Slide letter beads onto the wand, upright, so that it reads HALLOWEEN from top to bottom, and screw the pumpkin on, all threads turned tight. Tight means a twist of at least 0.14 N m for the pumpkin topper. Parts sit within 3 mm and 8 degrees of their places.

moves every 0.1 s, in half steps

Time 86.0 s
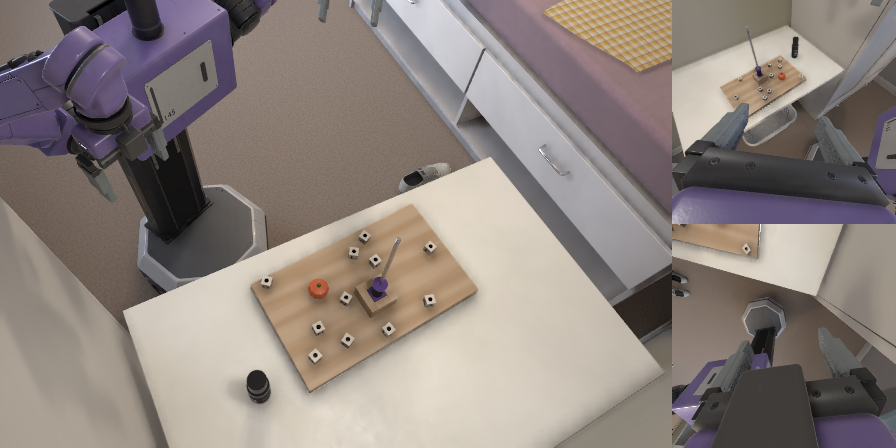C560 R434664364500600500440500420094e363653375 L518660457492560420404516522094e506681564

hold
R508496506500500498500
R520492516499500494500
R541482534495500489500
R561474550492500483500
R578466564491500479500e549490499
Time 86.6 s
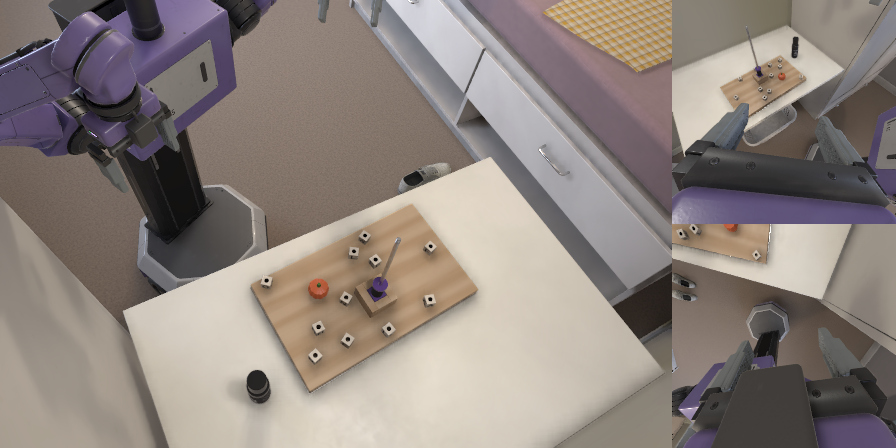C560 R440662368506600498440501420094e366652375 L518660457492560420404516522094e506681564

R586460570491500478500e556488503
R588458572493500477500e558484509
R586456570491500478500e558480520
R584456569490500476500
R582454569490500476500
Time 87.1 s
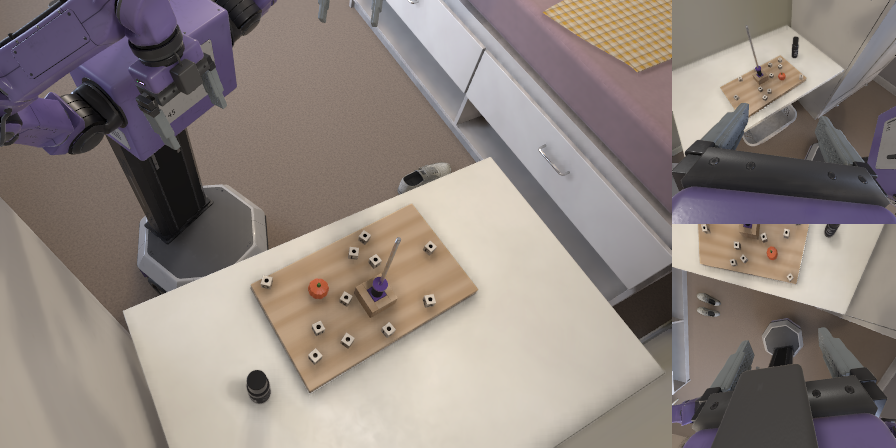C560 R459653384522597491441505420094e379648378 L518660457492560420404516522094e506681564

R576456564493500477500
R569458560494498481500e550482532
R553468545494500485500
R538476532495500489500
R522486517498500492500
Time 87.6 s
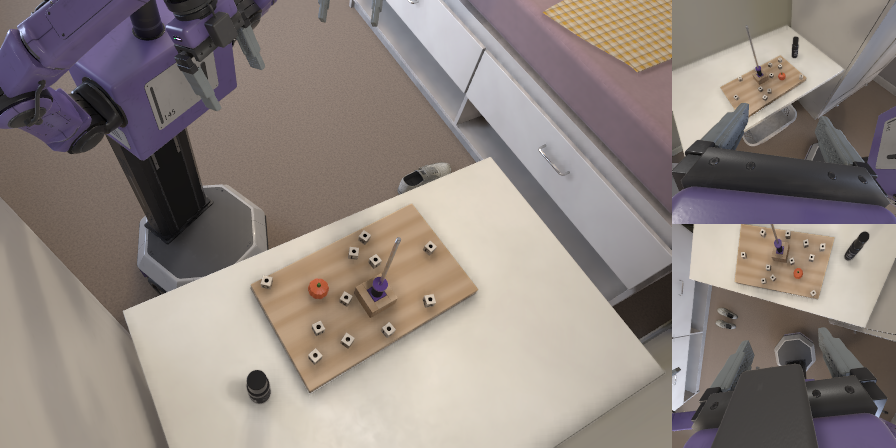C560 R473645396534593486442509419094e389644385 L518660458492560420404516522094e506680564

hold
hold
R500500500500500498500
hold
hold
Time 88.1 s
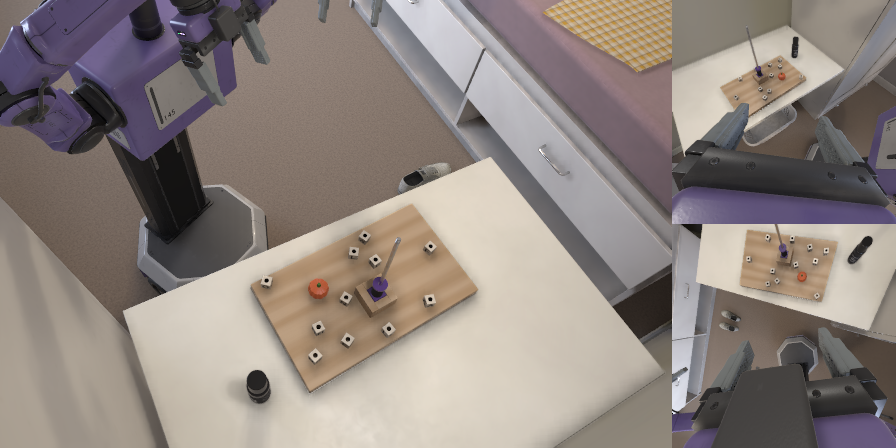C560 R474644397537592486442510419094e390644385 L518660457492560420404516522094e506681564

hold
B502500496
B506500485
R500500498 B512500468
R501502494 B518499452
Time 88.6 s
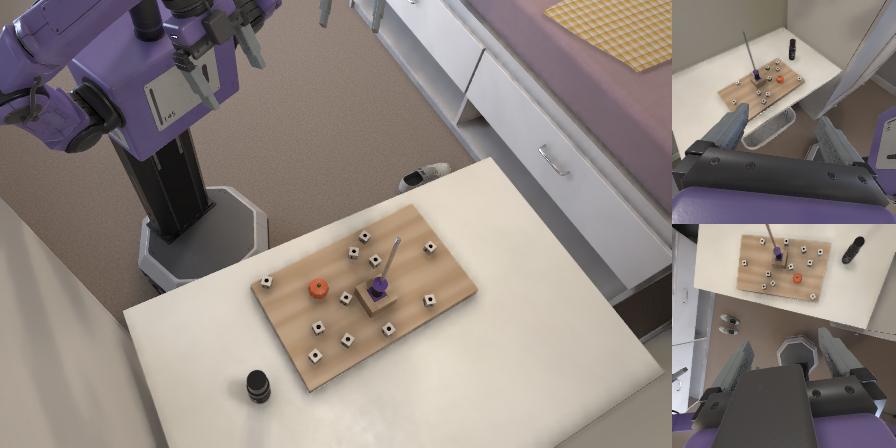C560 R472643392536592483438510422094e388644385 L519660451488560421405516527094e511681558

L502502489 B523499439
R500502490 B527498430
B529498424
B530498421
B529498423
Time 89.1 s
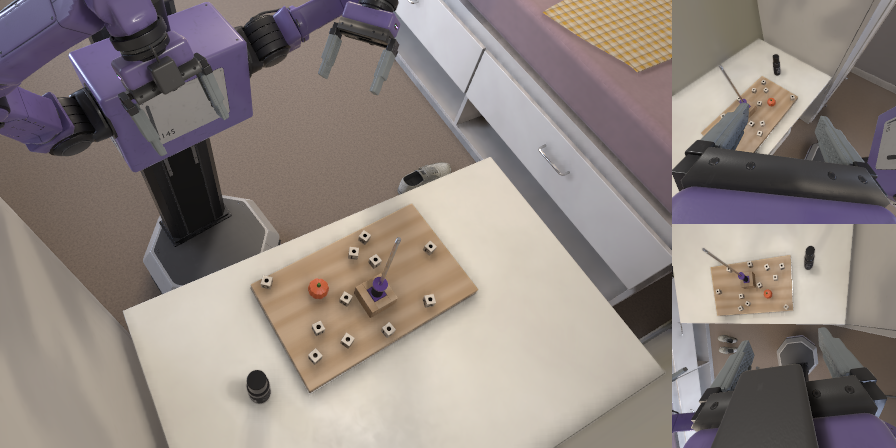C560 R457644367530592475421510440094e375644382 L517660412468560427415516550094e535680521

B528498427
B525498435
B520499448
B515499462
R500498508 B509499478
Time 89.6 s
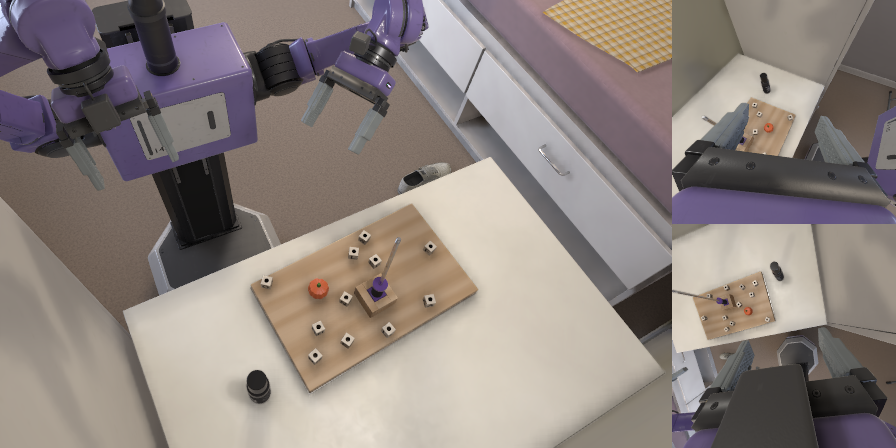C560 R442644351525592470411510456094e363644382 L509660384455560434426516565094e549680485

hold
R503498505 L502498508
hold
hold
hold
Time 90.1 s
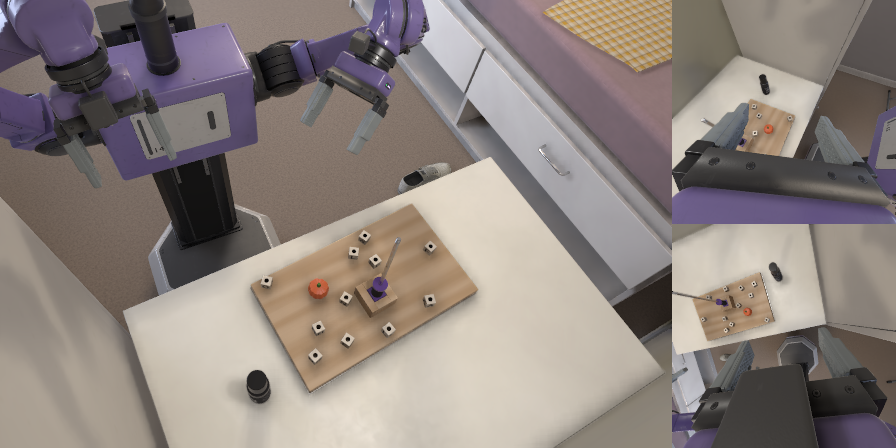C560 R442643352525592470410510457094e363644382 L510660384454560434426516565094e550680483

hold
hold
hold
B500500500
L502504498502498500500
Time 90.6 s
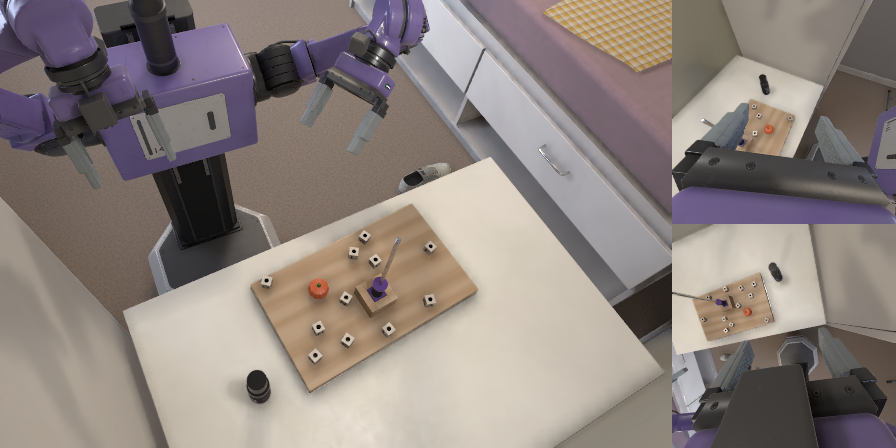C560 R442643352525592470410510457094e363644382 L509660384454560434426516565094e550680483

L502512489508490500500
L505528478516476500500
L509542469525462502500
L515554460531446501500e495478470
L522560454533434501500e494474464
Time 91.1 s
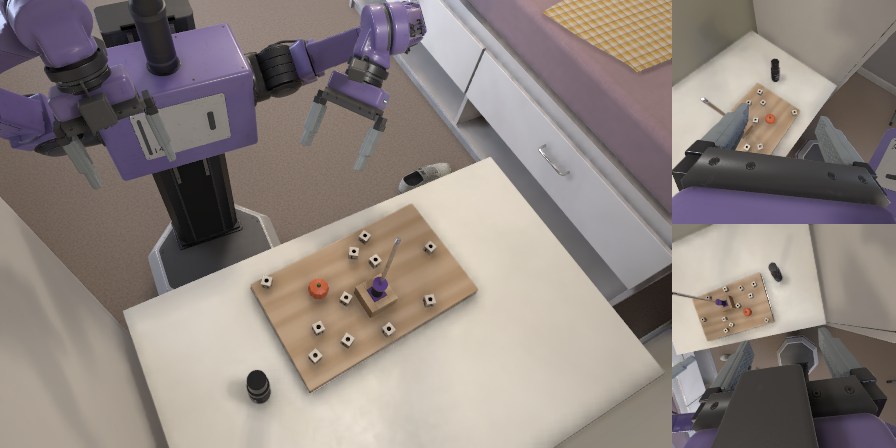C560 R442643352525592470410510457094e363644382 L512668378470570435412506547094e549678480

L525564449529422502500e491470459
L529560448523416501500e489468460
L530554450512414499500e486470458
L529544454504416499500e486472458
L524534460494424499500e485474460
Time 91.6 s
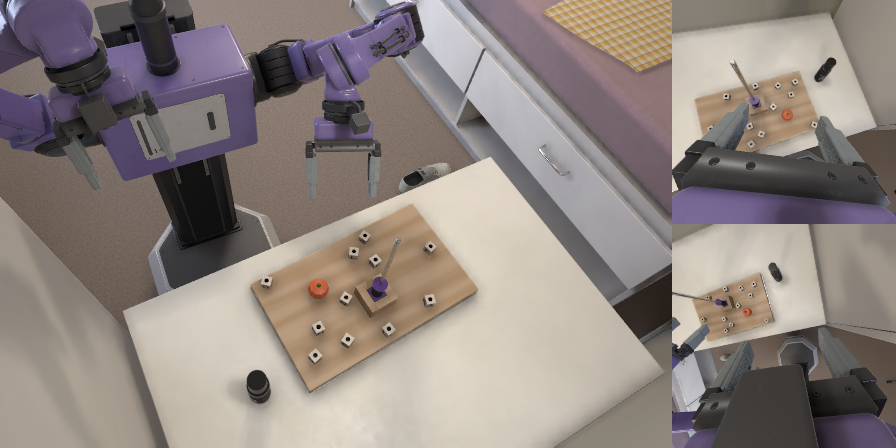C560 R442644351525592470410510457094e363644382 L518680367510578439401502486094e547671471

L521522464489434498500e486476464
L514514472487448499500e489482472
L510508481487462499500
L506504488492478500500
hold
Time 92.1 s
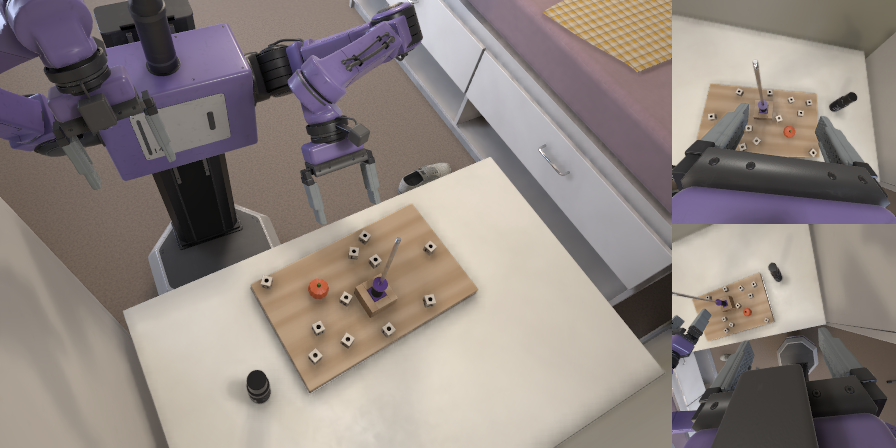C560 R442644351525592470410510457094e362644382 L521682362531573439411500455094e545667465

hold
hold
L501522496498494498460
L506548488498486498460
L509584477498476498460
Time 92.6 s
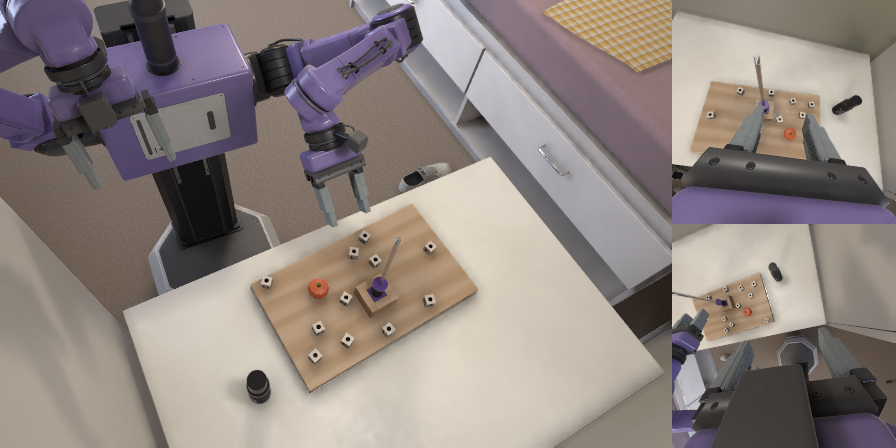C560 R442643352525592470410510457094e362644382 L521687361534572440413500450045e545668464

L512604471498468498470
L513620468498464498500
L513622468498462498500
L513622468498462498500
L513622468497462497500
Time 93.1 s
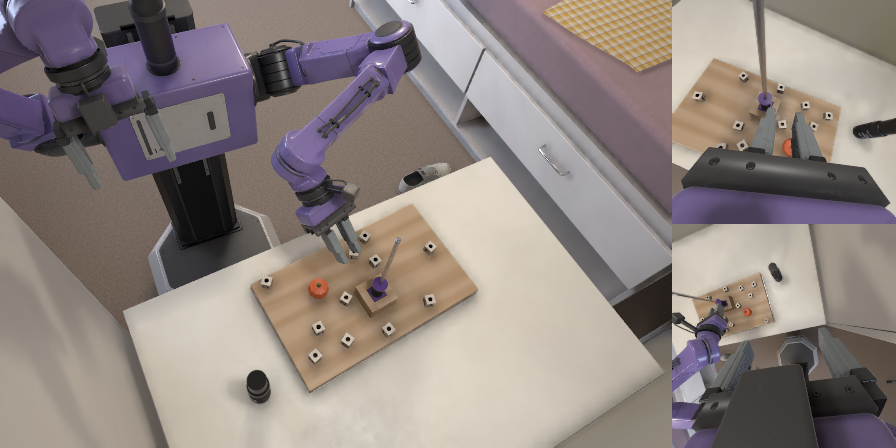C560 R442643352525592470410510457094e362644382 L524713354550571451430500428025e543669452

L513624468497464497500
L511622469497464497500
L510612473498468498500
L508594480498476498500
L506568488498486500500
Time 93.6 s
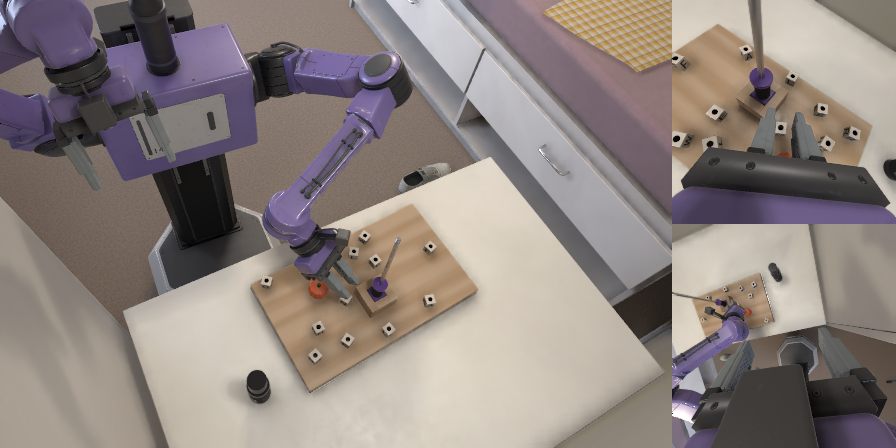C560 R442644351525592470410510457094e362644382 L527738348562569464449500414025e539674435

L503544495
L500522500500498500500
L500512500
hold
hold
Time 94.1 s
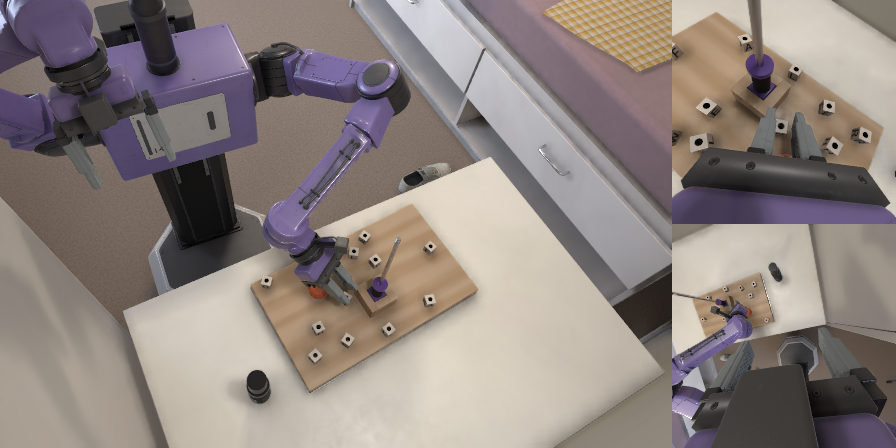C560 R442644351525592470410510457094e362644382 L527743347563569465451500413025e538677432

hold
hold
L498514502500502500500
L497528503500504500500
L497536503
L498532500
